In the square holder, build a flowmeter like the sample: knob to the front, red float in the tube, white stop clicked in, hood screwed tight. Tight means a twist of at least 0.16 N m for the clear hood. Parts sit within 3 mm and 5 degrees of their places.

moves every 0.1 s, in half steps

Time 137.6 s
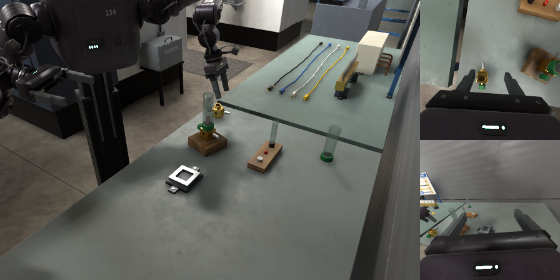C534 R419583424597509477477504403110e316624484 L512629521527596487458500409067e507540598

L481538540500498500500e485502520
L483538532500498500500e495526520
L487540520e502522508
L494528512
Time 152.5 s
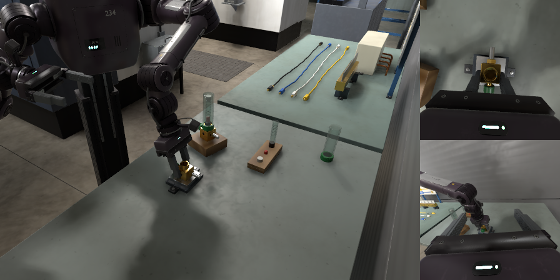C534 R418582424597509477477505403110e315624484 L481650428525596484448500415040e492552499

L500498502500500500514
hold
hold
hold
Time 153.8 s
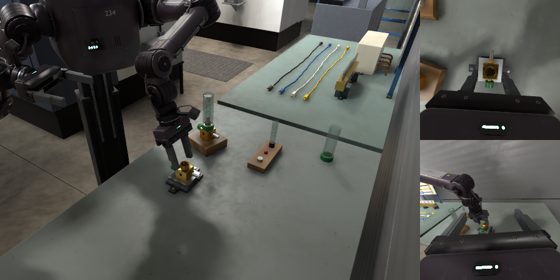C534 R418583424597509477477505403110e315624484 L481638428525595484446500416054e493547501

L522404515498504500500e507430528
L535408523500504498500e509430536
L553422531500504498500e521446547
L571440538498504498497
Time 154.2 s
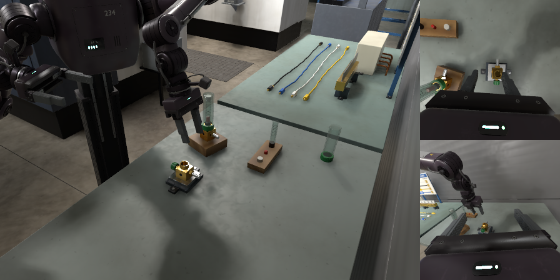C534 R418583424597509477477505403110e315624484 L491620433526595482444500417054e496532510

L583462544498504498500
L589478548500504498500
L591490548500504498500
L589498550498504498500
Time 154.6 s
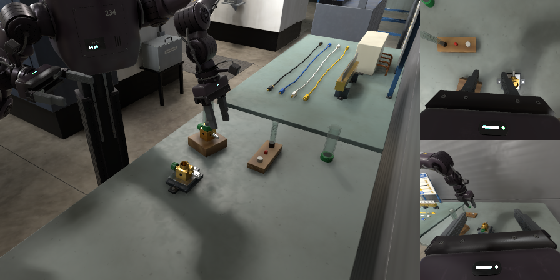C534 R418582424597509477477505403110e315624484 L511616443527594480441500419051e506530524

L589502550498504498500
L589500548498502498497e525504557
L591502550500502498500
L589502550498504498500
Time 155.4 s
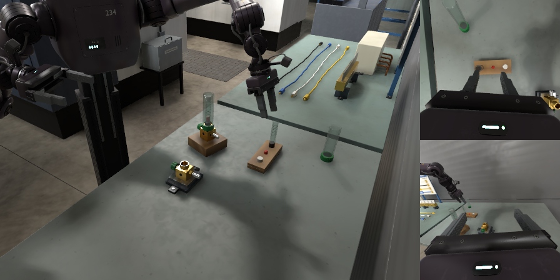C534 R419582424597509477477504403110e315624484 L550618464528593477437500423048e517537550

L549518527e508522516
L528522517e508526510
L512514508e506520504
L502502504
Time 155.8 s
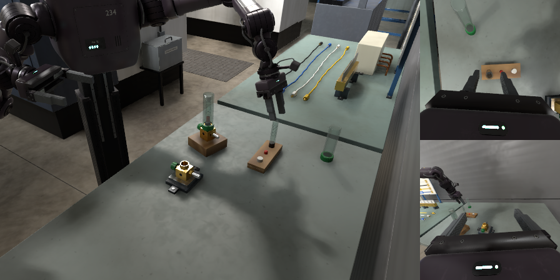C534 R419582424597509477477504403110e315624484 L556622467528593477436500423048e519541553

hold
hold
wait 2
L496498500
L494498500
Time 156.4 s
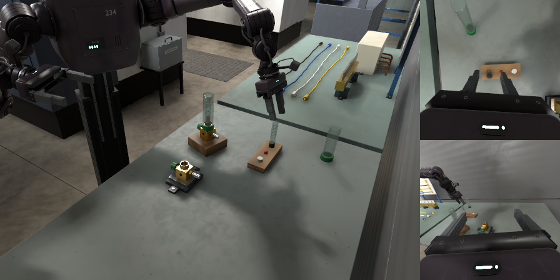C534 R419582424597509477477504403110e315624484 L556622467528593477436500423048e519541553

L496498500
hold
hold
L498512502498502500500
L498526500498502500495
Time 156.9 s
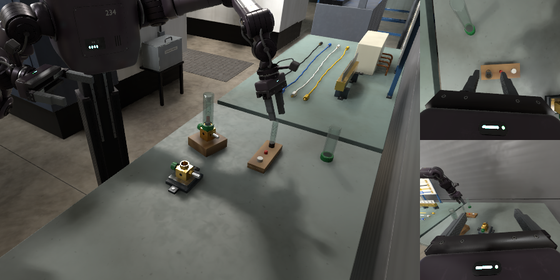C534 R419582424597509477477504403110e315624484 L556623466528593476436500423048e519542553

L500538502
L500544500500500500490
L498538500
L498524500
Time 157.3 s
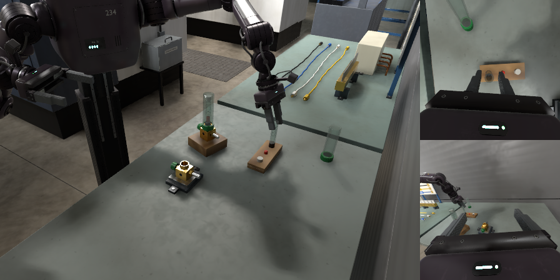C534 R419582424597509477477504403110e315624484 L556632466528593477436500423038e519545552

L498510502
hold
hold
L498498502500500500462
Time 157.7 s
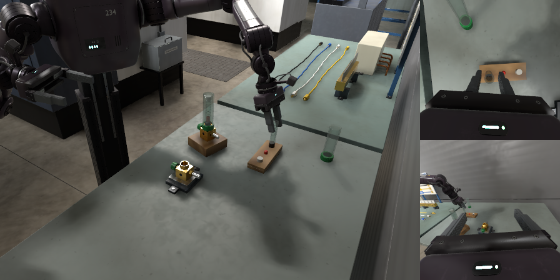C534 R419582424597509477477504403110e315624484 L556634466528593476436500423038e520546552

hold
hold
hold
hold
hold
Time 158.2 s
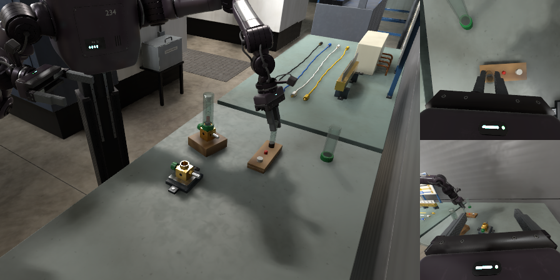C534 R419582424597509477477504403110e315624484 L556634466528593476436500423019e520546552

hold
hold
L498484500500502500500
L494466498500504500500
L478452489500506500500
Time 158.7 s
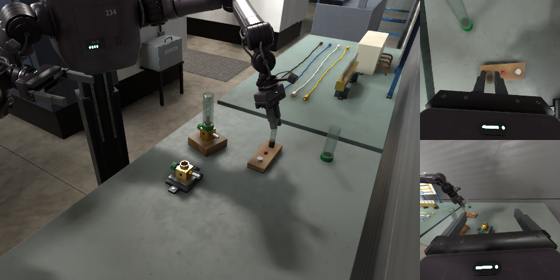C534 R419582424597509477477504403110e315624484 L556630466528593476435500424019e519545552

L458448481500510500500
L437456468500516500500
L421468458500522500500
L413478454500524500500
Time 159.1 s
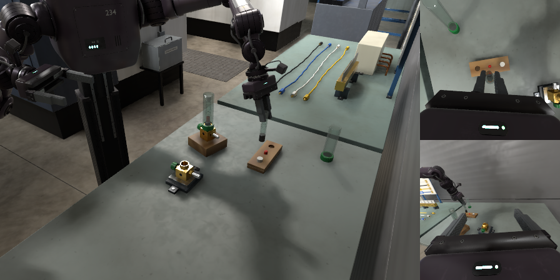C534 R419582424597509477477504403110e315624484 L543621459525593473426500433019e518541550

L411482452500522500500
L411484452500520500500
L409486454500518500500
L409486454500518500500e481482449
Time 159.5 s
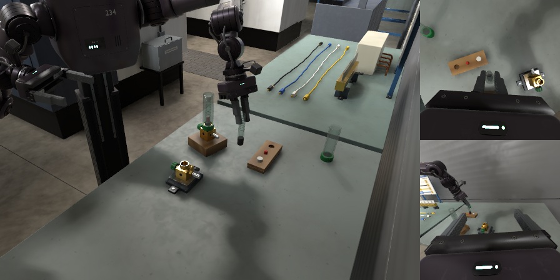C534 R419582424597509477477504403110e315624484 L523618448520593469416500445019e516539541

L411486454500518500500
L411486454500518500500
L411486454500518502500
L413488456500522502500
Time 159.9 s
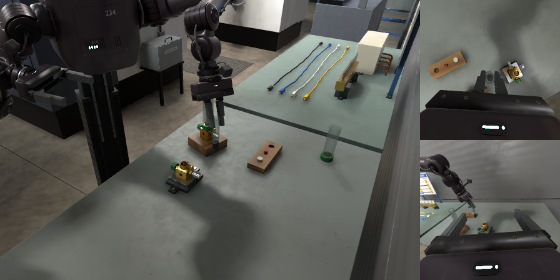C534 R418582424597509477477505403110e315624484 L503615437516593467410500457019e511536530

L417492456498526500500
L421498460498522500500e471494451
L431502466500512500500
L451510475500506500500
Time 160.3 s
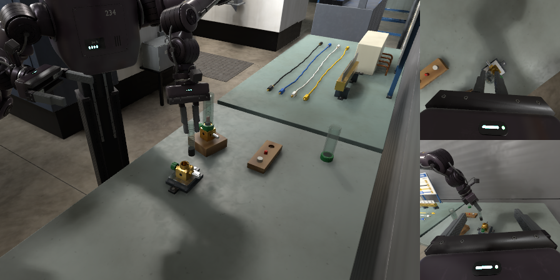C534 R418582424597509477477504403110e315624484 L486615428511593465404500471019e505534519

L470518485500506500500
L488512496
hold
hold
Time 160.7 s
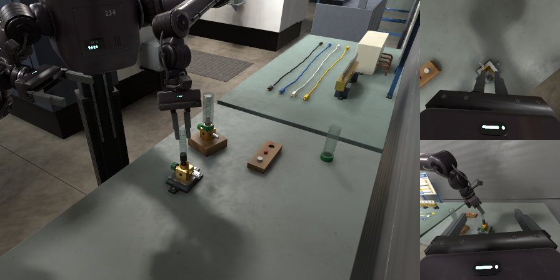C534 R418583424597509477477505403110e315624484 L482618425510593465403500474019e503536516

hold
hold
hold
L502500504
hold
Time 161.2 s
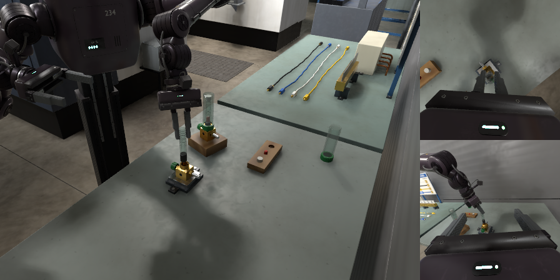C534 R418583424597509477477505403110e315624484 L482617425510593465403500474019e503536516

hold
hold
hold
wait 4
L502506504498500500500
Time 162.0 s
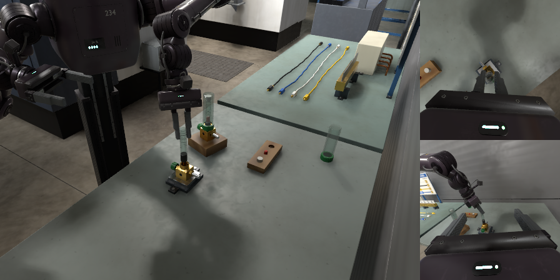C534 R418582424597509477477505403110e315624484 L482618425510593465403500474019e503536516

L502516504
L502518502
L502516502
L500518504
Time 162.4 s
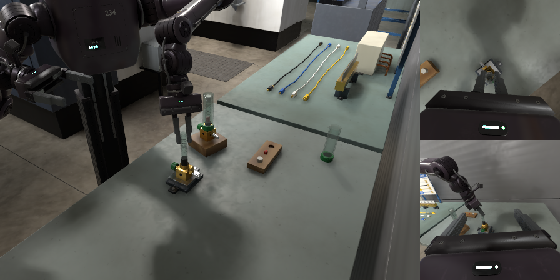C534 R418582424597509477477505403110e315624484 L483622425510593464403500474019e504538516

L500518504
L500510502
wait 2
L500500504500500500515
hold
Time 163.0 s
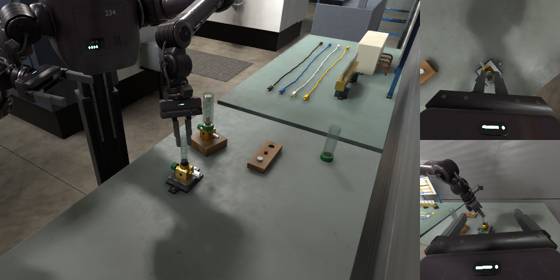C534 R418583424597509477477505403110e315624484 L482624425510593464403500474019e504539516

hold
hold
hold
hold
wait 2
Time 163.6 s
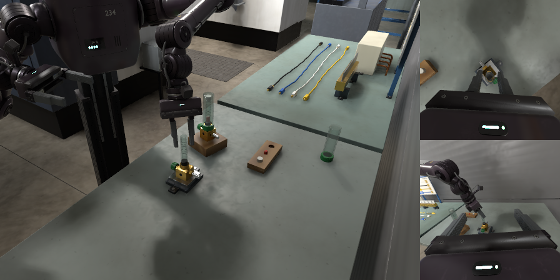C534 R418582424597509477477505403110e315624484 L482624426510593465403500474034e504539516

L502478502500496502500
L502454502500494502500
L508428506500490500500
L518416512500486500500
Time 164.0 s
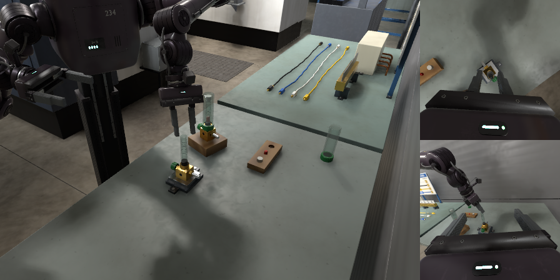C534 R418583424597509477477505403110e315624484 L484612426511593465405500468034e504535517

L545436525502482500500e503470526
L575470538502480502500e515484534
L587504542502480502500
L589528542502480500503
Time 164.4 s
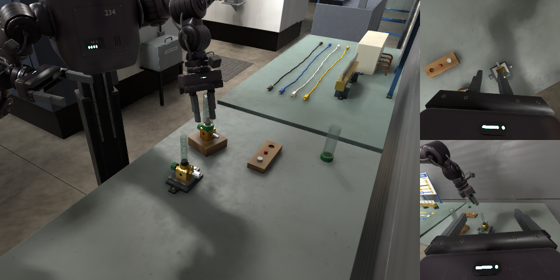C534 R418582424597509477477504403110e315624484 L500608434515594469411499454034e507531525

L587542542502482500500
L581546540502486500500
L579548540500486500500
L579548540500486500500
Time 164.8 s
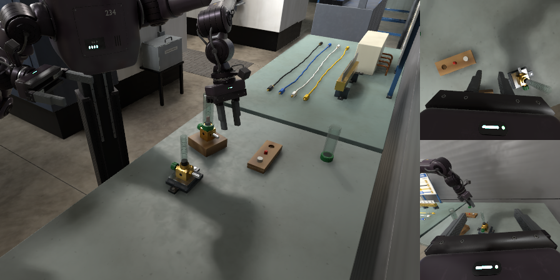C534 R418582424597509477477505403110e315624484 L518619442519594472417499444037e513538533

L583548542502486500500
L581548540502486500500
L579550538500482500500e510522514
L575550538500478500500
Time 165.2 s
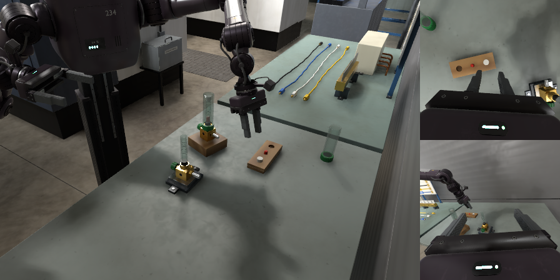C534 R419583424597509477477505403110e315624484 L537630450521594475425500434037e517543538

L567548534500484500500
L557548530500494500500
L541542521500496500500
L522532513
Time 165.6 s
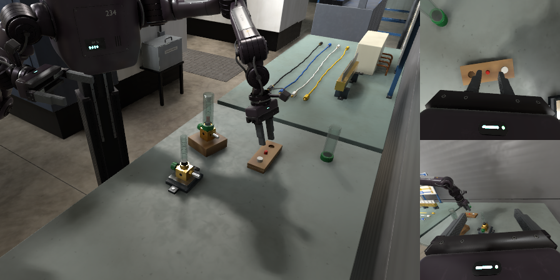C534 R419582424597509477477504403110e315624484 L548641456522595477429500429037e518549540

L508516506
hold
L498498502
hold
hold
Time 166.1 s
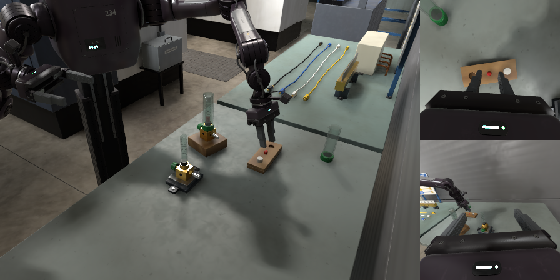C534 R419582424597509477477504403110e315624484 L549642456523595477429500429037e518550541

hold
hold
L496498500
hold
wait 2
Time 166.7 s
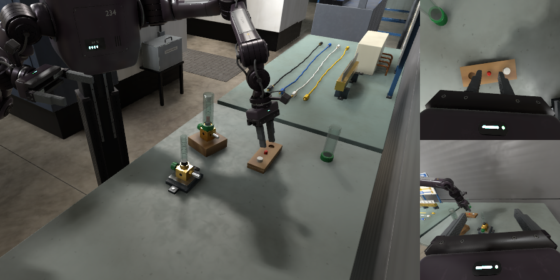C534 R419582424597509477477504403110e315624484 L549642456523595477429500429037e518550540

L498518502
L498536502500500500493
L498540502
L498532500
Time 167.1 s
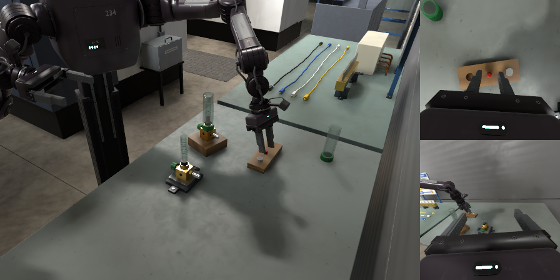C534 R419582424597509477477504403110e315624484 L549649456523595477429500429037e518553539

L498518502
L498504502
hold
L498498502500500500470
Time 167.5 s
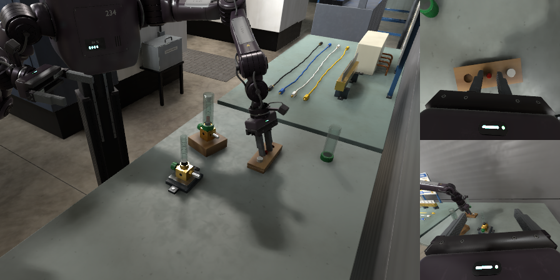C534 R419582424597509477477504403110e315624484 L548651456523595477429500429030e518554538

hold
hold
hold
hold
hold
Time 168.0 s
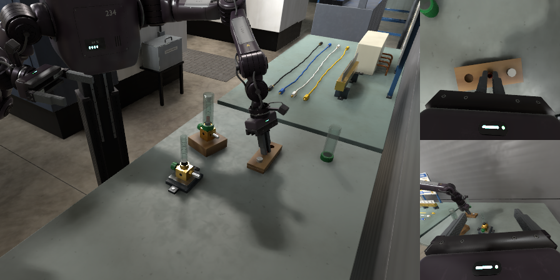C534 R419582424597509477477504403110e315624484 L548651456522595477429500429011e518554538

L498482502
L496464500500502500500
L478444491500506500500
L456432483500512500500e494464496
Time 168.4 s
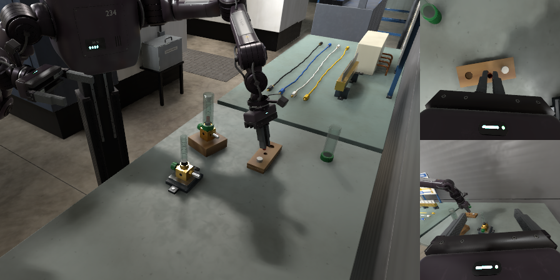C534 R419582424597509477477504403110e315624484 L545642454522595476427499432011e518551540

L437432474500516500500e490460488
L421440468502520500500
L413446462502520500500
L413450462500520500500
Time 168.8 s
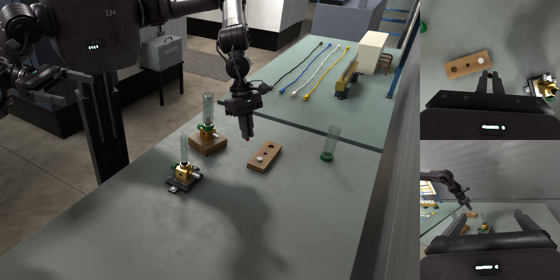C534 R418582424597509477477505403110e315624484 L528629447518595474418500443011e516543537

L411452462500518500500
L411452464500516500500
L411454464500516500500
L411452462500518500500
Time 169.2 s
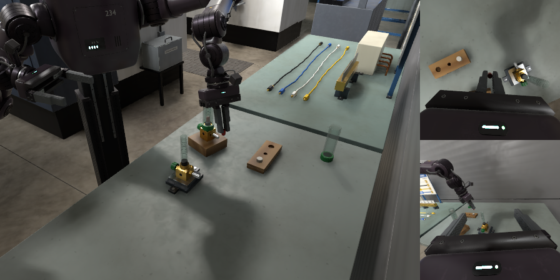C534 R418582424597509477477504403110e315624484 L508619438515595472411500455011e512538530

L411454462500520500500e469472457
L411456462500522502500e467474457
L415462464500520502500e467480457
L425472470500516500500e467486459
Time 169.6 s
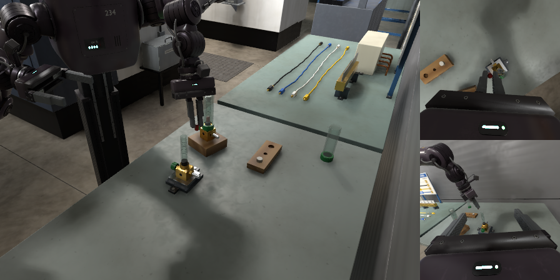C534 R418582424597509477477505403110e315624484 L489610429510595470405500469011e505533521

L443490476498510500500e475494467
L462506487498506500500
L482508496
hold
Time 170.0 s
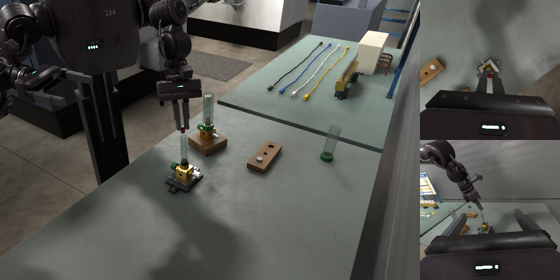C534 R418583424597509477477505403110e315624484 L482611426509595469404500473011e501532516

hold
hold
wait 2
L502498504
hold
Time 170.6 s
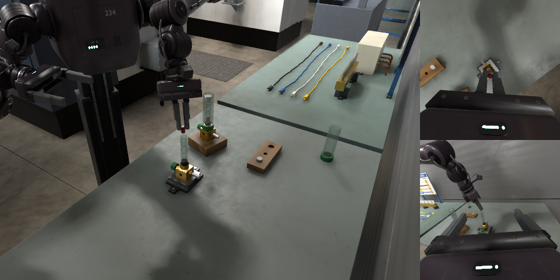C534 R418583424597509477477505403110e315624484 L482611426509595469404500473011e502532516

hold
hold
L502508504
L502516504
L502518504
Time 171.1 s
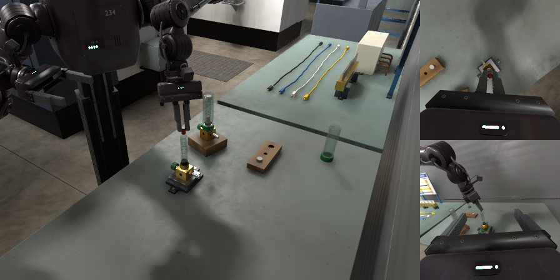C534 R418582424597509477477505403110e315624484 L482612426509595469404500473011e502533516

L502514504
L502512504
L500510504
L500506504
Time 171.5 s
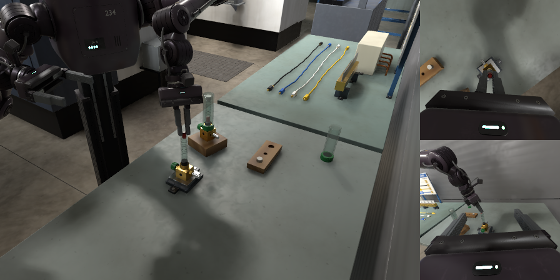C534 R418582424597509477477505403110e315624484 L483616426509595469404500473011e502534516

hold
hold
L500498502500500500515
hold
hold
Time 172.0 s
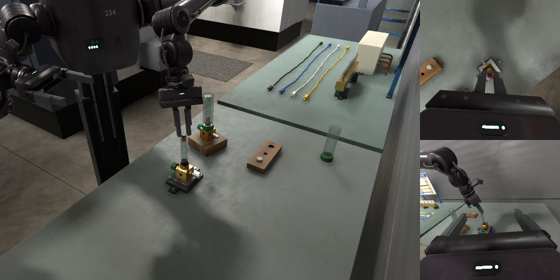C534 R418582424597509477477505403110e315624484 L483616426509595469404500473023e502534516

hold
hold
hold
L510486506500498500500
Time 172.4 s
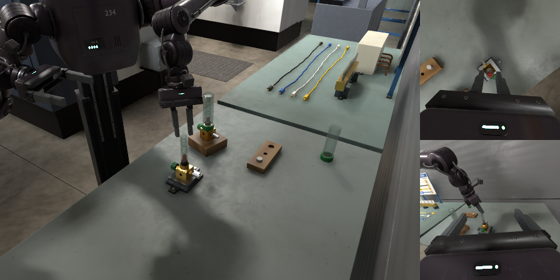C534 R418583424597509477477505403110e315624484 L483616426509595469404500472026e502534516

L526478511500494500503
L552492519500490500500
L575514528500486500508
L587528532500482502500
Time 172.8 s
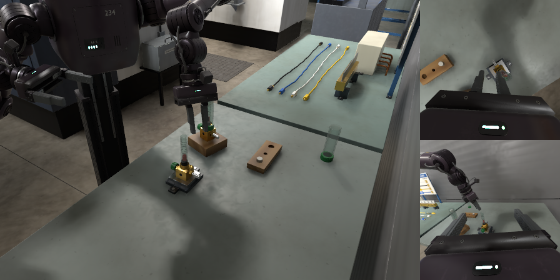C534 R418582424597509477477505403110e315624484 L496616431512595470407500464026e506535520

L589534532500480500511
L587538530500480500500
L583538530498482500514
L583538530498484498500e515518520
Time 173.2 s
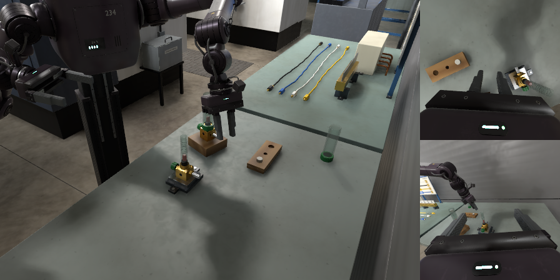C534 R418582424597509477477505403110e315624484 L513623436515595472412500452031e512540527

L583540530500484500515
L583540530500480500500
L581542530500476500500
L571542526498482500500
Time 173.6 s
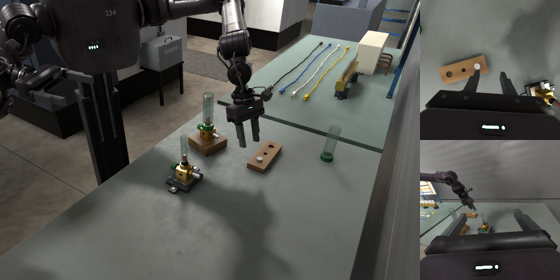C534 R418582424597509477477505403110e315624484 L534634443519595475422499438046e514545531

L559542524500492498500
L542536517500496498500
L524528509
L508516504
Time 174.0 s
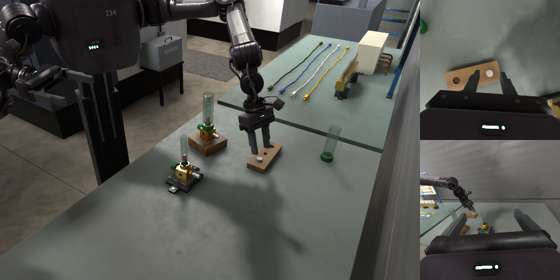C534 R419582424597509477477504403110e315624484 L542642446521595475423500436046e516550532

hold
L498498502500498500500
hold
hold
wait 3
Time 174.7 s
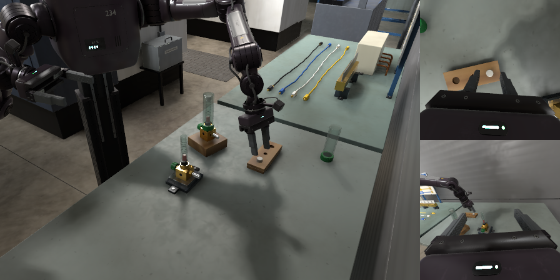C534 R418582424597509477477505403110e315624484 L542642446521595476424500435046e516550532

L498498502
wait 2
L498516502
L498534502498500500492
L498540502
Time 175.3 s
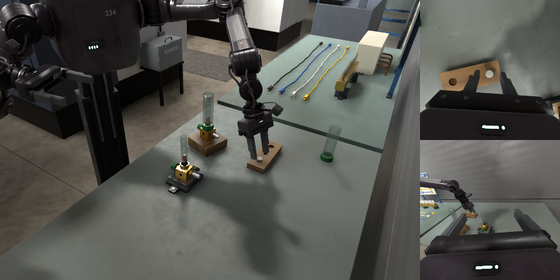C534 R418582424597509477477505403110e315624484 L542647446521595475424500435046e516552531

L500534502
L498518502
L498504502
hold
